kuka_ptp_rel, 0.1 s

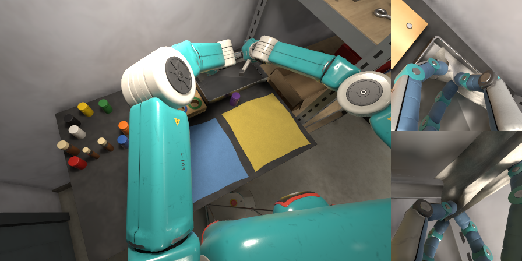R joints 98 6 -123 30 91 -38 49, 750 -71 72, 72 -7 -69, 68 25 69, 0, tips 0 -9 121, 77 0 121, 0 5 120, -23 0 123. L joints 108 24 -122 67 -95 43 93, 677 119 83, 60 9 -80, 75 27 60, 0, tips 0 6 121, 23 0 124, 0 -7 119, -76 0 122. Torso joints 399. Base. Camera 157 237 642, 40 -8 -91, -12 -99 4

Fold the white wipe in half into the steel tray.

R: PTP_REL {A1 -0.14, A2 0.67, A3 1.37, A4 0.44, A5 1.30, A6 -0.86, A7 -2.91}
R: GRIP(0.0)
L: PTP_REL {A1 -0.31, A2 0.08, A3 0.30, A4 0.38, A5 0.49, A6 0.11, A7 0.29}
L: GRIP(0.1)
